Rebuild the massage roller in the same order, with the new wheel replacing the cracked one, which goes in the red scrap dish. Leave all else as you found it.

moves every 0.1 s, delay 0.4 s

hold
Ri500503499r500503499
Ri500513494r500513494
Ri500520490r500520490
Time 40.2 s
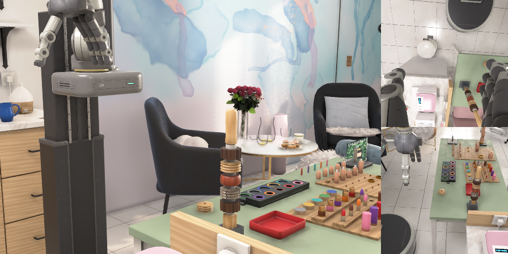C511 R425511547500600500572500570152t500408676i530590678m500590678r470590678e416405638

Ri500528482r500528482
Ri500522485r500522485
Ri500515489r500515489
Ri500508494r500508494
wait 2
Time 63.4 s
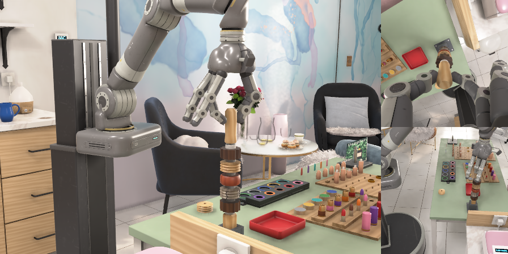C511 R527546519500600500411500454022t500476675i530602674m500521677r470601674e481476606

R500499500501449500500
R500499500501450500500
R500499501500450500500
R501499501500450500500
R500499500501450500500
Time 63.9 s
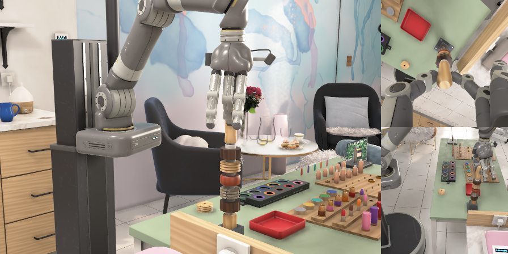C511 R527546518500600500482500402022t500476675i530602674m500521677r470596676e477475604

R499499500501451500500
R499499500500450500500
R500499501500450500500
R500499501500450501500
R500499501500450501500
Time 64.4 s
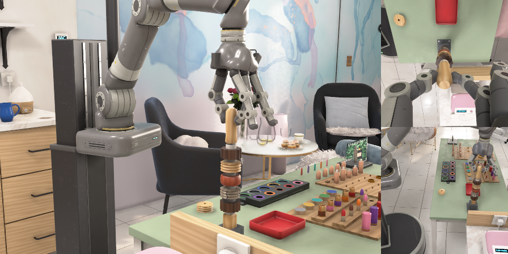C511 R527546518500600500570500429022t500476675i530602674m500521677r470595676e473474601

R500499501500450501500
R499499500500450501500
R499499500500451500500
R499499500500451500500
R500499501500450501500
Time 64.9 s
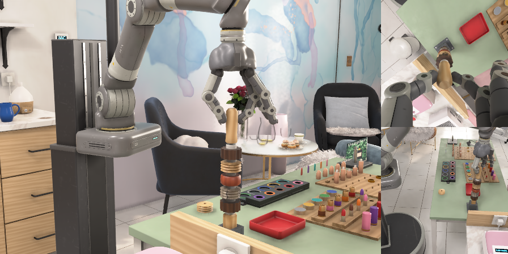C511 R527546519500600500599500517022t500476675i530602674m500521677r470595676e469474599

R500499500500450501500e493503494
R500499500500456500500
R499499500500475500500
hold
R500499501499500500500
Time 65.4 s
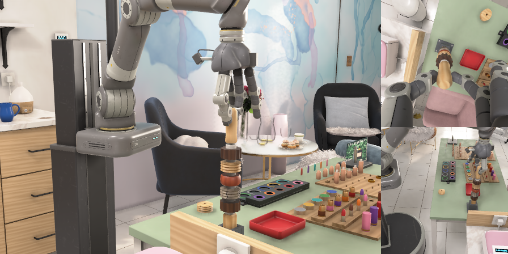C511 R527546519500600500543500590022t500476675i530602674m500521677r470595676e466475597

R500499500
hold
Rt500525489i500504498m500461480
R500499500500498500500t500506498i500501499m500490497
R500499500500496500500t500499500i500501500m500501500
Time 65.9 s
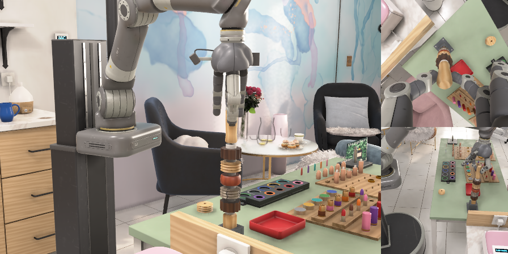C511 R527546519500600500503500600022t500476675i530602674m500521677r470595676e464475595

R500499500t500498500i500499501m500502500
Rt500497500i500496503m500503500
Rt500495500i500501500m500505500r500504498
R500500500499506500500t500492500i500510493m500508500r500516491
R500500500500526500500i500514491m500506500r500520488
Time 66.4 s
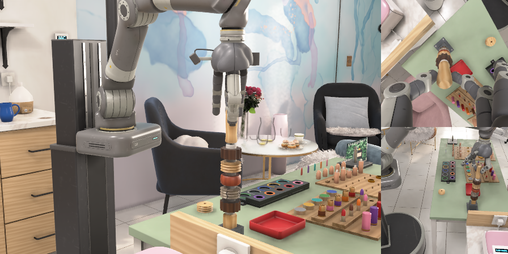C511 R527545519500600501500499600025t500475675i530602674m500523678r470595676e464475595

R500500501500543500500t500496500i500518487
R501500500500549500500r500514490
R500500500500550500500i500508493r500511492
R500500500500550500500i500505495r500509493
R500500500500550500500i500505495
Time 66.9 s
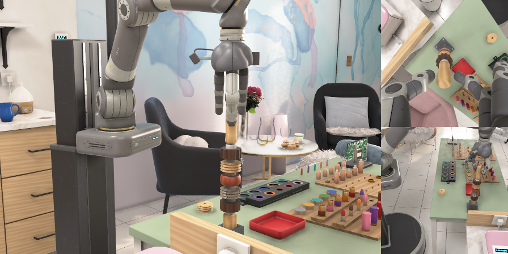C511 R527545519500600500526500596041t500467675i530609670m500531678r470610668e465475596

R500499500500550500500
R500499500500550500500i500504497r500502498
R500500500500550500500
R500500500500550500500
R500500500500550500500
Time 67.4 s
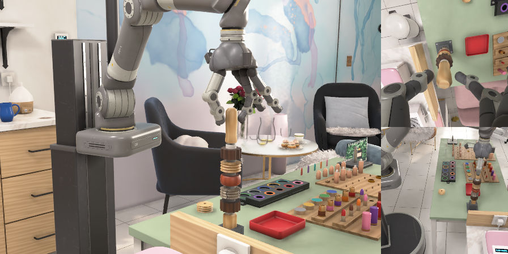C511 R527545519500600500594500534042t500466675i530622659m500532678r470623659e469475599

R500500499500550500500
R500500500500550500500
R500500500500550500500
R499500500500550500500
R499500500500550500500
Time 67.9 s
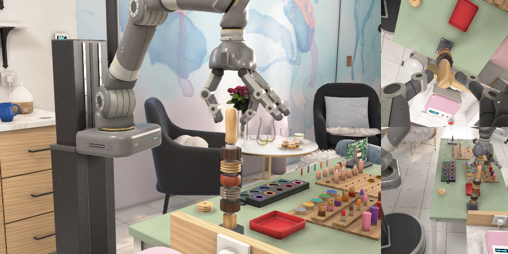C511 R527545519500600500581500442042t500466675i530625657m500532678r470622659e473475601

R499500500500549500500
R500500500500550500500
R500500500500550500500
R500500500499550500500e504500504
R500500501499550500500
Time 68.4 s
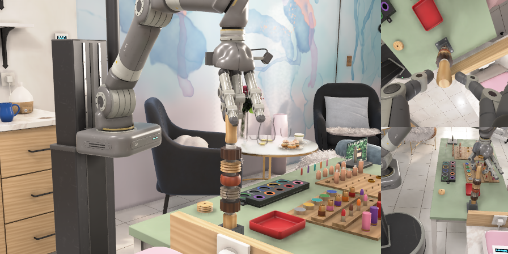C511 R527545518500600500508500400042t500466675i530625657m500532678r470622659e476475603

R499499501500551500500
R500500500500552500500
R500500500500552500500
R500500501500552500500
R500500501500553500500
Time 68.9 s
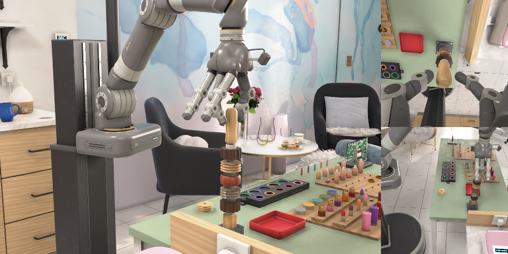C511 R527545519500600500417500445042t500466675i530625657m500532678r470622659e480476606

R500500500500553500500
R500500500500552500500
R500500500500552500500
R501500501500552500500
R501500501500552500500
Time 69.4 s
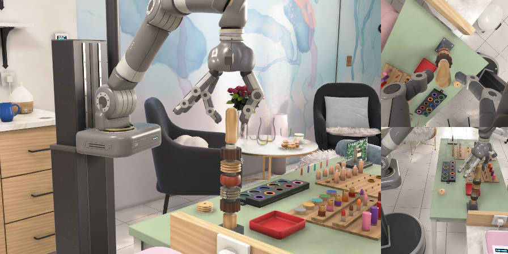C511 R527545519500600500405500532042t500466675i530625657m500532678r470622659e485477608

R500500500500553501500
R500500500500546501500
R501500500500525500500
R500500500
hold
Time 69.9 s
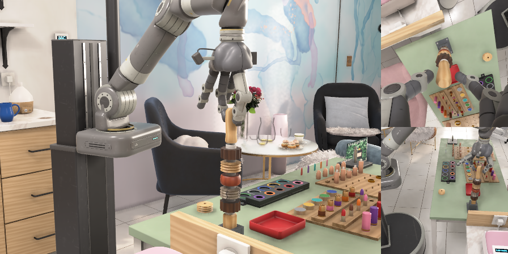C511 R527545519500600500487500599042t500466675i530625657m500532678r470622659e493481612

R500500500500500500500
hold
hold
Rt500505500m500495500
Rt500511500m500489500
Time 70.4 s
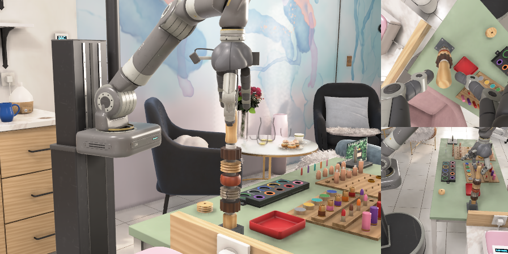C511 R527545519500600500520500598042t500466675i530625657m500532678r470622659e495482612

Rm500489500
Rt500504499i500499501m500492498r500502498
Rt500517494i500496503m500473489r500499501
Rt500530486i500493506m500455474r500496503
R500500500500493500500t500538480i500492506m500448465r500493506
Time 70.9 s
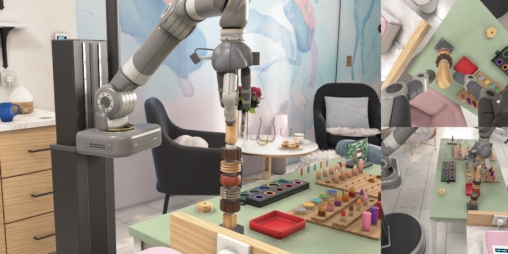C511 R527545519500600500520500598027t500473675i530625657m500524678r470622659e495482612

R499500500500473500500i500492506m500449466r500491507
R499499500500455500500t500537481i500492506m500448466r500492506
R499499500500448500500i500492505r500493505
R500499500500448500500i500492505r500495504
R500499500500448500500i500492505r500495503
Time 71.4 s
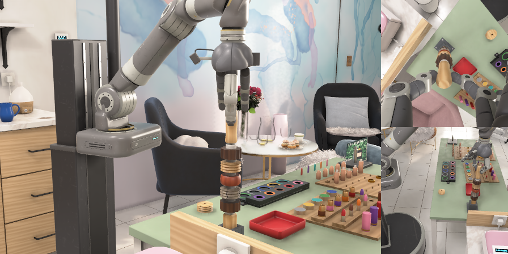C511 R527546519500600500510500599021t500476674i530618663m500520677r470617664e495482612

R500499499500447500500i500492505r500497502
R499499499500447499500i500492505r500499500
R499499500500448499500i500491504
R500499500500448500500
R500499500500448500500
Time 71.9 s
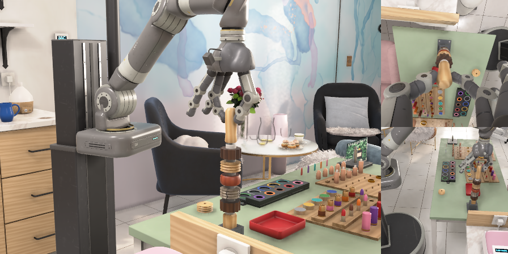C511 R527545519500600500423500564021t500476674i530606670m500521677r470606672e488479610

R500499500500448500500i500498501
R500499500500448499500
R500499500500447499500
R500499500500447500500
R500499500500448500500
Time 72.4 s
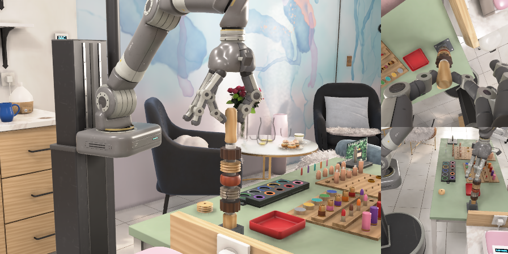C511 R527545518500600500405500469021t500476674i530596675m500521677r470601674e482476607

R500499500501449500500
R500499500501449500500
R501499500500449500500
R500499501500450500500
R500499501500450500500
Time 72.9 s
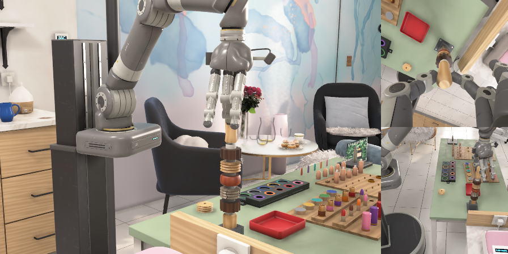C511 R527545518500600500485500401021t500476674i530595676m500521677r470601674e477475604

R500499500501450500500
R500499500501450500500
R500499500500451500500
R499499501500451500500
R500499501500450501500
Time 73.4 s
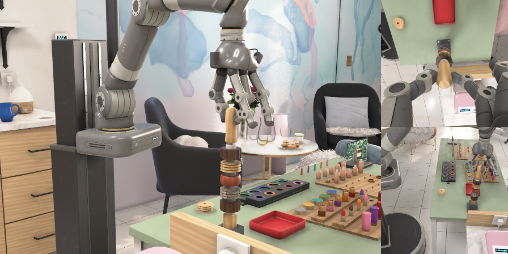C511 R527545518500600500573500432021t500476674i530595676m500521677r470601674e473475601

R500499500500450501500
R500499501500450500500
R499499501500450500500
R499499500500450500500
R500499500500450500500
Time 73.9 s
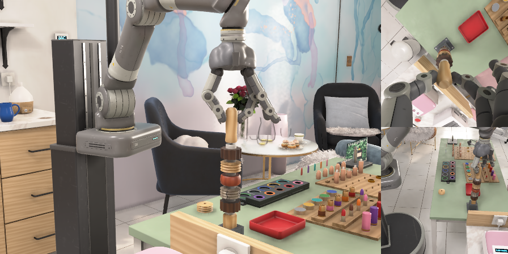C511 R527545519500600500599500511021t500476674i530595676m500521677r470601674e470475599

R500499500500450500500
R499499501500450500500
R500499501499460500500
R500499500499480500500
hold
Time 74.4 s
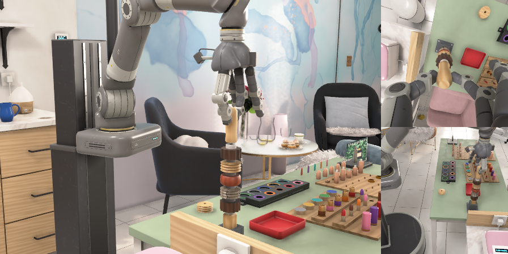C511 R527545519501600500548499588021t500476674i530595676m500521677r470601674e466475597

hold
hold
hold
hold
R500498500
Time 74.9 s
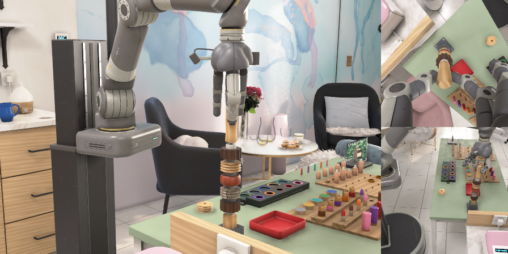C511 R527545519500600500503500600021t500476674i530595676m500521677r470601674e464475595

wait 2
R499498501500498500500t500530486m500456475r500506497
R499498501500496500500t500512496m500481493r500502499
Rt500499500m500500501r500499500
R500499500t500498500m500502500r500497502
Rt500497500m500503500
R500500500500503500500t500497499m500503499r500497502
R500500500500521500500t500493500i500513493m500507500r500510494
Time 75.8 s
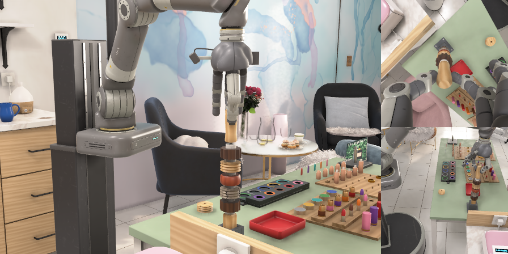C511 R527545519500600501501499600022t500476674i530595676m500521677r470604673e464475595

R501500500500541500500t500493501i500517491r500509494
R501500500500549501500t500496501i500517490m500506501r500516489
R500500500500550501500t500498501i500516489r500510492
R500500500500550500500i500514490r500515488
R500500500500550500500
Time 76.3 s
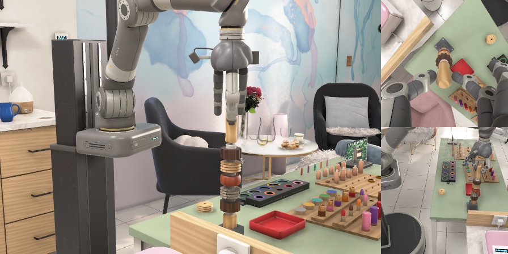C511 R527545519500600500522500597034t500470675i530600673m500527677r470604673e466475596

R499500500500550500500i500506495r500509493
R500500500500550500500e503498503
R500499500499550500500
R500499499500550500500
R500500500500550500500
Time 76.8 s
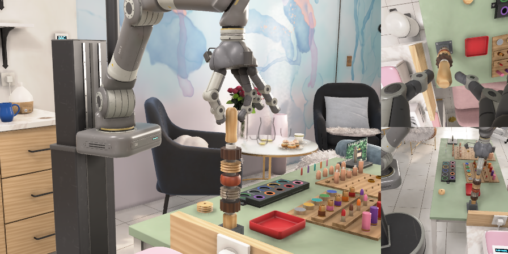C511 R527545519500600500589500546041t500467676i530622659m500531678r470621661e469475598

R500500500500550500500r500502498
R499500500500550500500
R499500500500550500500
R500500500500550500500
R500500500500550500500
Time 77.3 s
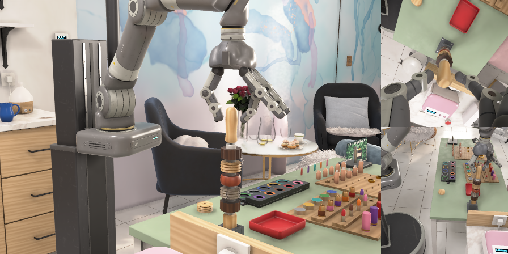C511 R527545518500600500588500453041t500467676i530624657m500531678r470623659e472474600

R500500500500550500500
R499500500500549500500
R499500500500550500500
R500500500500550500500r500503497
R500500500500550500500
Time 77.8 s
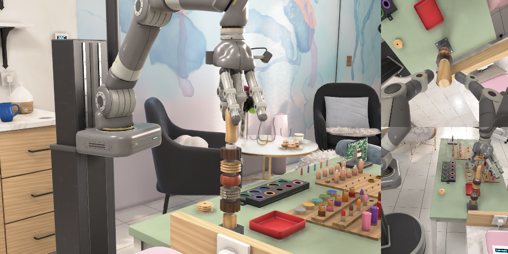C511 R527545518500600500511500401041t500467676i530624657m500531678r470623659e476475603

R500500501500551500500
R500500501500552500500
R500499501500552500500
R500500500500552501500
R500500500500552501500
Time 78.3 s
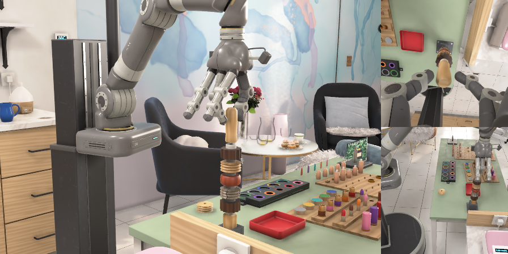C511 R527545518500600500425500434041t500467676i530624657m500531678r470623659e480475605

R501500500500553500500
R500500501499553500500
R499500501500552500500e508504505
R500500501500552500500
R500500500500552501500
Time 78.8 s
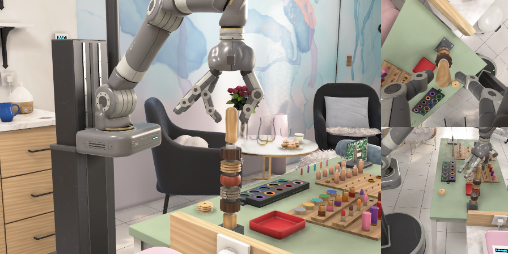C511 R527545519500600500404500528041t500467676i530624657m500531678r470622659e486477608

R501500500500552500500
R501501500500549500500
R500500500500530500500
R500500500500510500500
hold
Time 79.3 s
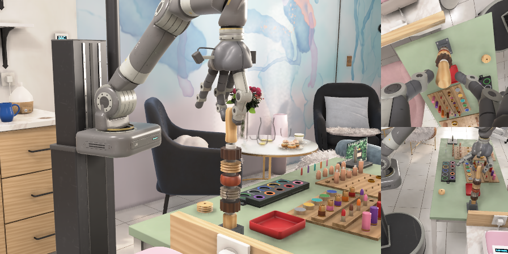C511 R526545519500600500473500596041t500467676i530624657m500531678r470622659e491480611

hold
hold
hold
hold
hold
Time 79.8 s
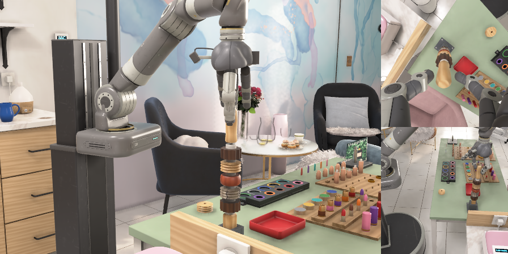C511 R527545519500600500520500598041t500467676i530624657m500531678r470622659e495482612

R500501500
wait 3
Rt500508500m500492500r500502498
Rt500503500m500495499
Rt500516496i500495504m500476492r500499500
Rt500505500i500501500m500495500r500503497
Rm500503502
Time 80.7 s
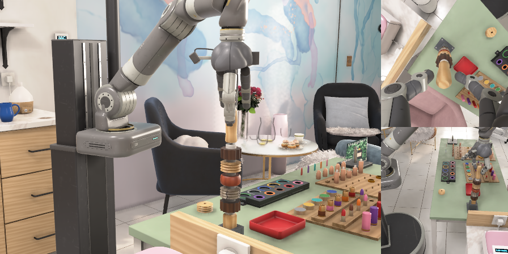C511 R527545519500600500520500598041t500467676i530624657m500531678r470622659e495482612

Rt500512496i500500501m500484494r500504496
Rt500526489i500494505m500460479r500499500
Rt500536480i500493506m500445463r500496504
R500499500500488500500t500535481i500492506m500447465r500494504
R499499500500467500500t500536481i500492506m500447465r500495504
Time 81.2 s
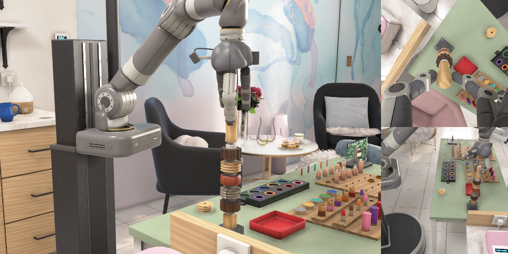C511 R527545519500600500520500598027t500474676i530624657m500524678r470620661e495482612

R499498500500452500500i500492506r500493505
R499498500500447500500i500492505r500492505
R500498500500447500500i500492505r500495503
R499499500500447500500i500492505r500497502
R499498500500447500500i500492505r500496502
